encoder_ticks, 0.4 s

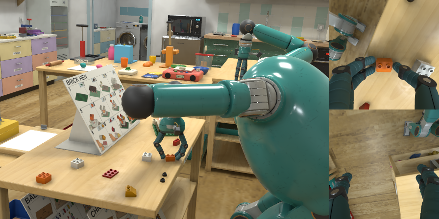R joints 129 145 -73 130 117 -107 -72, 248 -462 944, 0 1 -100, 0 100 1, 126, tips 0 -75 146, 12 74 147, -12 74 147. L joints 105 70 -75 138 -96 84 125, 363 148 741, 1 0 -100, 85 52 1, 34, tips 0 26 145, 12 -26 146, -12 -25 146. Torso joints 312. Base. Camera -54 1261 1251, 36 -89 -28, -92 -39 5
3517,3694,1220,3527,3380,830,1229,126,0,-75,146,12,74,147,-12,74,147,3240,2841,1200,3621,957,3008,3465,34,0,26,145,12,-26,146,-12,-25,146,312,0,0,2048

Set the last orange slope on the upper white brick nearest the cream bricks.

3517,3694,1220,3527,3380,830,1229,126,0,-75,146,12,74,147,-12,74,147,3240,2842,1200,3621,957,3008,3465,15,0,21,145,12,-21,146,-12,-22,146,312,0,0,2048
